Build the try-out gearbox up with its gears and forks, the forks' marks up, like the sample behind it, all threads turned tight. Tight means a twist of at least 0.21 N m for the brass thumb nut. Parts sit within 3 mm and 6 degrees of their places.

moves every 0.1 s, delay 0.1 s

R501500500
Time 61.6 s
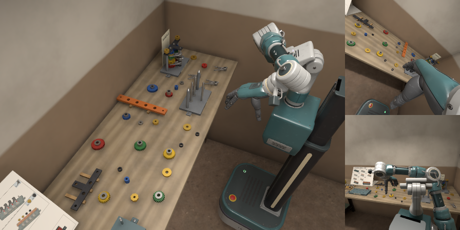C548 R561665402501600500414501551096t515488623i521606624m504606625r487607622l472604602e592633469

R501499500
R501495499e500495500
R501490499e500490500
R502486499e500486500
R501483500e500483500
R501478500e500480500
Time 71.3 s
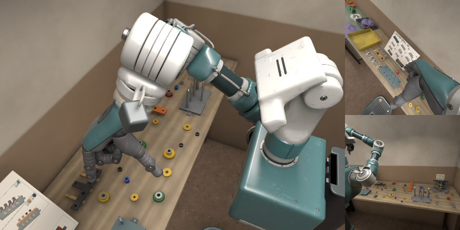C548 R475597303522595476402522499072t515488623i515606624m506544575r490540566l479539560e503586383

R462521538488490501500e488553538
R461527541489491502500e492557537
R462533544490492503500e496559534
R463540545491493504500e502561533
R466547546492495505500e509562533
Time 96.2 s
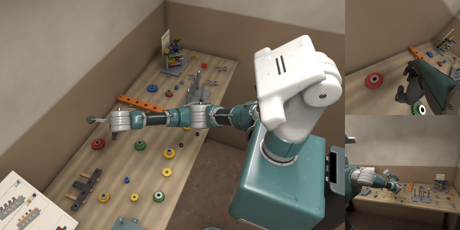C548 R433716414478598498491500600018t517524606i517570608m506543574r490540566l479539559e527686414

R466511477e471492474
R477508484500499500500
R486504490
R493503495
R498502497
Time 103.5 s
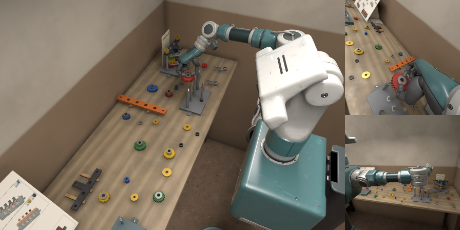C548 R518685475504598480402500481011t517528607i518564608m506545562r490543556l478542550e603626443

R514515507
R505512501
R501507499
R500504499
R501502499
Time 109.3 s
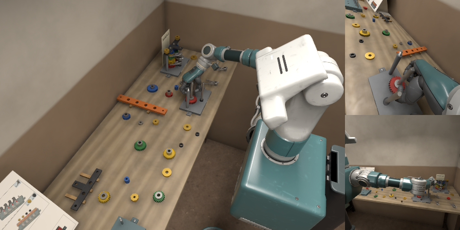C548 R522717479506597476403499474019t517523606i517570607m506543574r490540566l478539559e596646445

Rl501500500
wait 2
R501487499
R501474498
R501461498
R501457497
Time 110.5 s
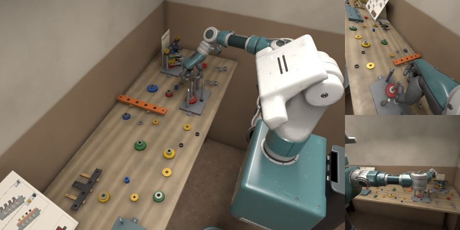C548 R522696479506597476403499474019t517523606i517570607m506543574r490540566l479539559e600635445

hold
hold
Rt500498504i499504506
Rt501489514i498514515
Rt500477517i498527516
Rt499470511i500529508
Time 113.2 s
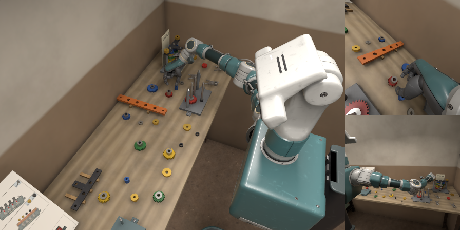C548 R497715497498598479400499505018t515524624i515569626m506543574r490540566l479539559e574660445

hold
R496505493
R492511488500501499500
R492517487
R495519491
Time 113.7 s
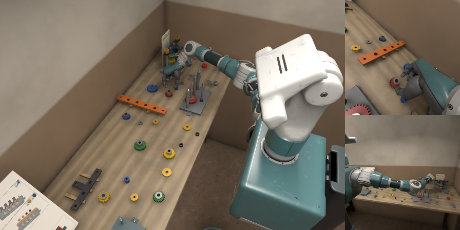C548 R495718494499598479400500506018t515524625i515570626m506543574r490540566l479539559e574662445

R498516495
R500510498501500500500
hold
hold
R501499498
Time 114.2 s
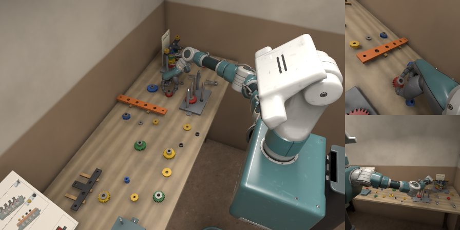C548 R494725493499598480400500506018t515524625i515570626m506543574r490540566l479539559e572665444

Rt500505500i500494500
hold
Rt500505500i500494500
Rt500505500i500499500
Rt500504500
Rt500502499i500495499
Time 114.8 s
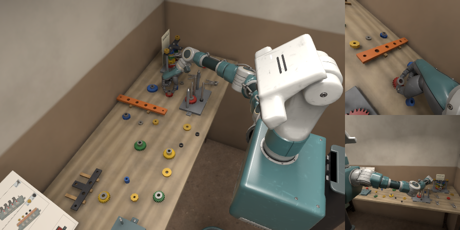C548 R494725493499598480400500506010t515529625i515565626m506543574r490540566l479539559e572665444

Rt500507498i501488497m500500498r500501499l500500499
Rt501512496i502483495m500500497r500500497l500500497
Rt502515495i503484494m500500497
Rt502516495i503484495m500500497r500500497l501500497
Rm500500497r500500497
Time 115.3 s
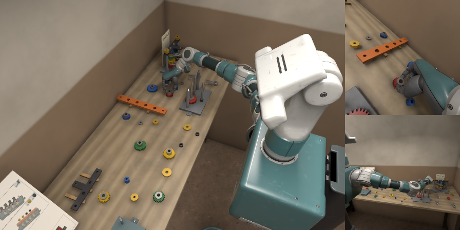C548 R494725493499598480400500506008t515530624i515562625m506544571r490540563l479539557e572665444

Rm500500497r500500497l500501498
Rt501516495m500500497r500500497l500500498
R500492498
R500481497500499500500m500500497r500501497l500501498
R494467493500496500500
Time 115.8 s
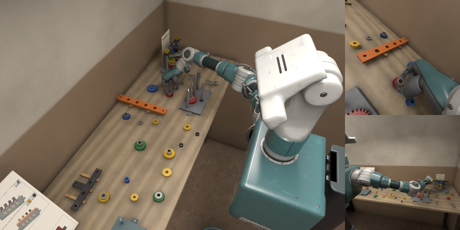C548 R494724493499598480400500506008t515530624i516562626m506544567r491540559l479540554e573664444

R486455487500491500500m500500497l500501498
R478449481500487500500m500501498r499501499l500501499
R474447478500485500500e473484505
R474448478500484500500e470482503
R476449479500485500500t502516495m500501499r500502499
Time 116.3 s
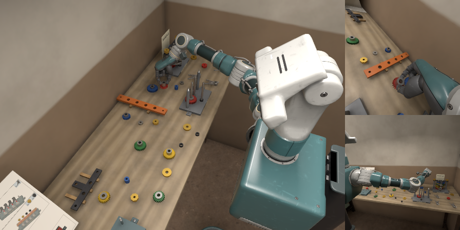C548 R486702487503598480401500489008t515530624i516562626m506545563r490541557l478542551e567658446

R479456481500487500500
R483464484500489500500
R488474487500492500500
R492482491499495500500
R496490495
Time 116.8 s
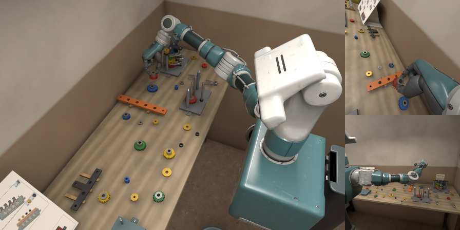C548 R475682478507598481406500467008t515530624i516562626m506546562r490543556l478542551e554650446

R499496497500499500500
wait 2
R501498498
hold
B498498500
R501499498 B491492500
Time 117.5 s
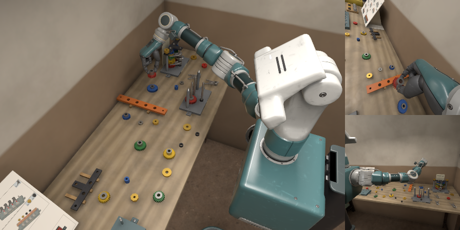C548 R474679478508598480406500465008t515530624i516562626m506546562r490543556l478542551e552649446

B482483500
B472473501
B464465500
B458460500
B454457500
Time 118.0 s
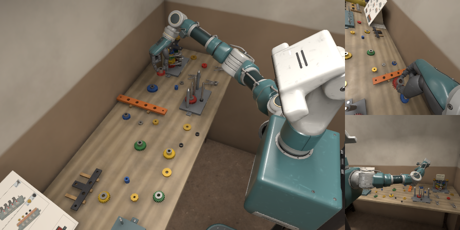C548 R487679483508598480407500464008t515530624i516562626m506546562r490543556l478542551e566649451

B453456501
B455457501
B458460501
B463465501
Rt503516495 B470472501
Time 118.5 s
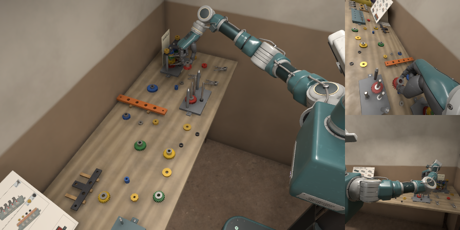C548 R518679494508598480407500464008t515530624i516562626m506546562r490543556l478542551e595649462

B479480500
B488489500
hold
hold
hold
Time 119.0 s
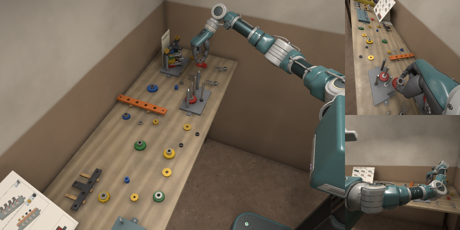C548 R531679498508598480407500464008t517530624i516562626m506546562r490543556l478542551e608649467

hold
hold
hold
hold
hold
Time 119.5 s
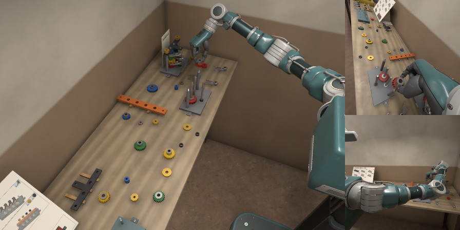C548 R530679498508598480407500464008t517530624i516562626m506546562r490543556l478542551e608649467

hold
hold
R497503490
R493507482
R491509478
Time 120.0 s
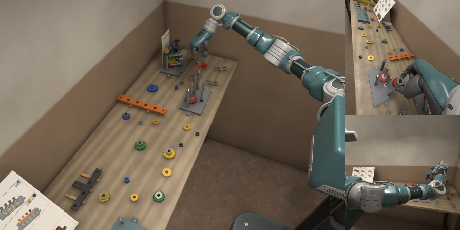C548 R530680497508598480407500464008t517530624i516562626m506546562r490543556l478542551e608650467

R491508479
R494507483
R496505489
R499503494500501501500
R500502497
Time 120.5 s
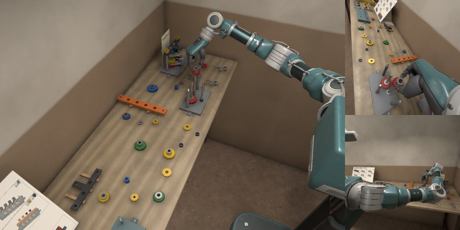C548 R526685489508598481407500464008t517530624i516562626m506546562r490543556l478542551e610654466

R501502499
R501502499
R501502498t501516495
R501501498
R501500498
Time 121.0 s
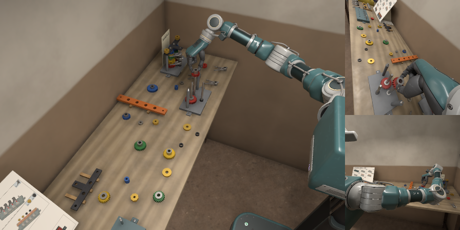C548 R525686488507598480406500465008t517530624i516562626m506546562r490543556l478542551e611655466

R501500498
hold
hold
hold
R501500499500499500500
R502501500501498500500
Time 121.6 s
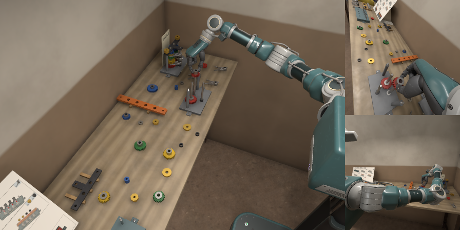C548 R525687488507598480406500465008t516530624i516562626m506546562r490543556l478542551e611655466

R502502500501497501500
R502502500500497501500
R502502500500497501500
R501502500500497501500
R501502500501497501500
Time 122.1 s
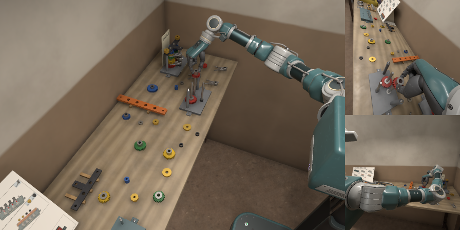C548 R526689489507598481408499460008t516530624i516562626m506546562r490543556l478542551e610656466

R501502499
R501502498t500515495i502484494
R501502498
R501502498
R501502498
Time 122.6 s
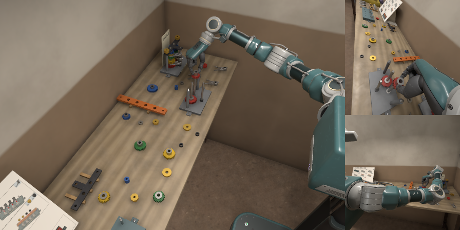C548 R526690490506598482409498458009t516530624i516562625m506546562r490543556l478542551e610656466

R501502498
R501502499
R501502499
hold
hold
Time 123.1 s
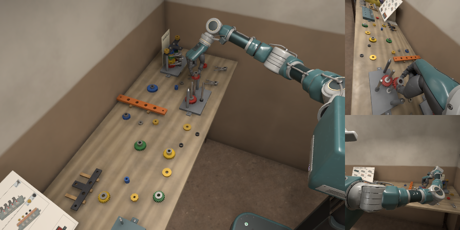C548 R526692490507598482409498458009t516530624i516562625m506546562r490543556l478542551e610657465

R501499498
hold
R501504498
R501513499
R501524499
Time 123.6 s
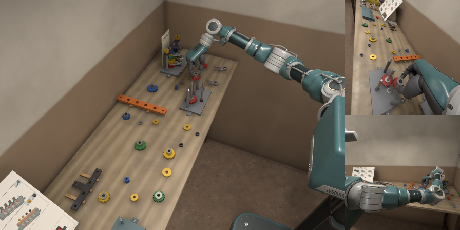C548 R526694490506598482409498458009t516530624i516562625m506546562r490543556l478542551e610657465

R501533499
R501536499
R501536499
R501530499500501500500
R501523498
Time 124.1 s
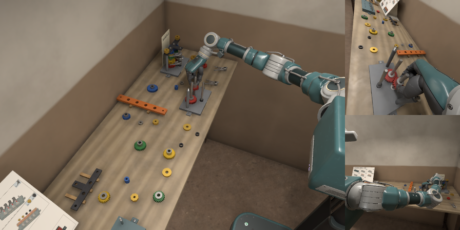C548 R526711490507598482409498458008t516530624i516562625m506546562r490543556l478542551e609663463

R501516499500500500500
R501511499
R501507499t500508498i501492498
R501503498t500499500i500499500
Ri500501500
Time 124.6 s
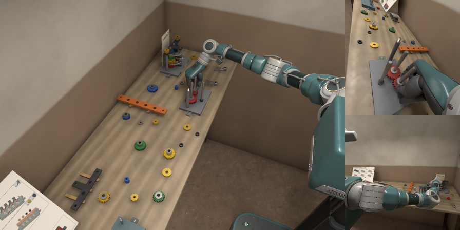C548 R526719490507598481409498459009t516530624i516563626m506546562r490543556l478542551e607666461

Rt500498500i500501500
Rt500498500i500502500
Rt500497500i500502500
Rt500496500i500505499m500499504r500498504l500498502
Rm500499506r500499503l500499503
Rt499498500m500500506r500498507l501498506
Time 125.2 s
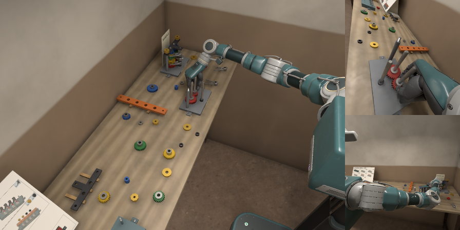C548 R526719490507598481409498459015t516526624i516566625m506545563r490542557l478541552e607667461

Rm500500506
Rm500499505r500500504l500500503
Rm500500502r500500502l500500502
Rm500500502r500500502
Rm500500502
Rl500500501
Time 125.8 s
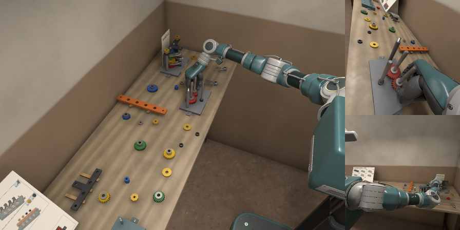C548 R526719490507598481409498459018t515524624i516570625m506544573r490541565l479539559e607667461

R501492498i499501500r500500501
R501479498e501490505
R501463499
R501452499
R502447498500501500500
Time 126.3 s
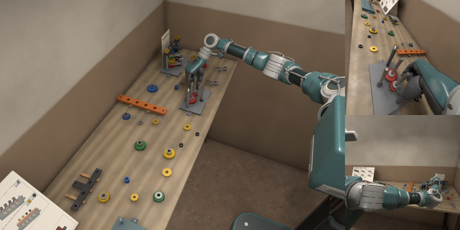C548 R526708490507598481409498459018t515524624i515571625m507544574r490541566l478539560e609663463

R505446500500503500500
R513458505500510500500
R526478513500521500500
R535494518499528500500e557493507
R538498519499531500500
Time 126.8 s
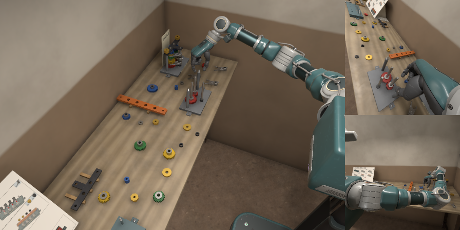C548 R533689494503598481402499478018t515524624i515571625m507544574r490541566l478539560e619657467

R537500519500531500500
R535501518501531500500
R533502519500531500500
R532503520500531500500
R530506521500530500500
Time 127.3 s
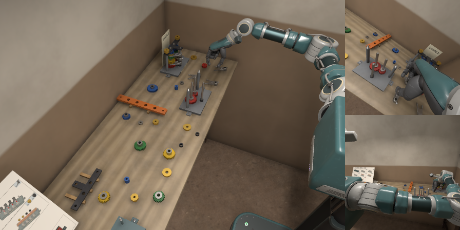C548 R551690505493598482406499534018t515524624i515571625m507544574r490541566l478539560e648645468

R528509521500530500500
R526512522500531500500
R523514523500531500500
R521517524499531500500
R519520526499531500500
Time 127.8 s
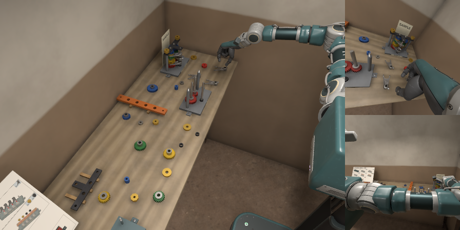C548 R564696518485598489438499578018t515524624i515571625m507544574r490541566l478539560e659630465

R517523526500532500500
R514525527500532499500
R513525527500531499500
R512525526500530500500
R511522524500527500500
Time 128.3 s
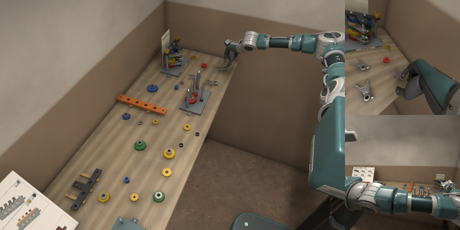C548 R573709533483598498489500599018t515524624i515571625m507544574r490541566l478539560e655639466

R509519519500523500500
R507514513500517500500
R505509508500511499500
R503504504500506499500
R501502500
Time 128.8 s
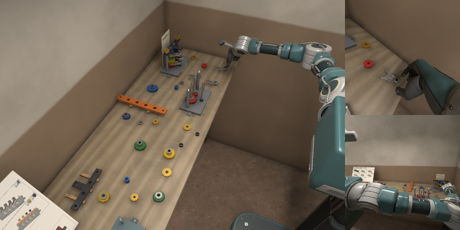C548 R576717542484599504521500598018t515524624i515571625m507544574r490541566l478539560e647652467

R500501498
hold
hold
R498507504500504501500
R495514509500506501500
R495519508500505501500
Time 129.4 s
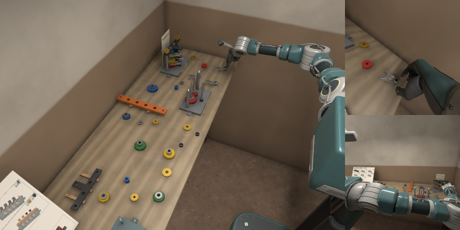C548 R576718543483599504524500597018t515524624i515571625m507544574r490541566l478539560e644655466

R497519503501503500500
R500516500
R501510499
R501504498
hold
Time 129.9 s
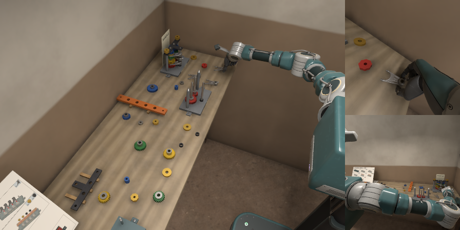C548 R574727546483598505529500596018t515524624i515571625m507544574r490541566l478539560e638662465

hold
Rt500502500i500499500
Rt500504500i500497500
hold
Rt500504500i500497500
Rt500503500i500497500
